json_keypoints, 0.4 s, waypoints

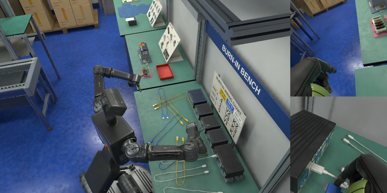R 500 -367 80, 27 -14 -95, -42 -91 1, 7, tips 16 31 124, 16 61 125, 7 45 63, -10 43 56, -22 42 51. L 428 401 202, 17 1 -99, 0 -100 -1, 72, tips 15 12 123, 15 -106 124, 6 -43 75, -10 -40 66, -21 -39 59. Base. Camera -217 -885 1498, 35 62 -70, 83 -56 -8
{"right": {"points": [467.3, -350.5, 194.0, 505.9, -355.3, 79.7, 494.7, -379.5, 80.1], "thumb": [15.8, 31.3, 124.3], "index": [16.0, 61.3, 125.5], "middle": [6.7, 44.6, 62.9], "ring": [-10.0, 42.7, 55.8], "little": [-21.7, 41.7, 51.0]}, "left": {"points": [408.3, 399.7, 320.1, 428.5, 354.6, 201.5, 428.4, 446.4, 202.1], "thumb": [15.2, 12.3, 123.0], "index": [15.5, -105.5, 123.8], "middle": [5.7, -43.5, 74.7], "ring": [-10.0, -40.2, 66.2], "little": [-21.0, -38.7, 59.2]}, "base": [0.0, 0.0, 0.000]}

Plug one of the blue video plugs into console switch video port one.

{"right": {"points": [469.9, -351.4, 192.4, 507.0, -359.5, 78.2, 498.6, -377.7, 78.5], "thumb": [16.7, 42.3, 121.3], "index": [17.0, 49.8, 122.0], "middle": [6.6, 44.6, 63.0], "ring": [-10.0, 42.6, 55.7], "little": [-21.3, 41.4, 51.4]}, "left": {"points": [407.5, 400.5, 319.9, 428.3, 354.7, 201.7, 428.3, 446.5, 201.8], "thumb": [15.0, 12.0, 123.1], "index": [15.4, -105.6, 124.0], "middle": [5.7, -43.5, 74.6], "ring": [-10.1, -40.4, 65.9], "little": [-20.7, -38.7, 59.2]}, "base": [0.5, 0.0, 0.000]}
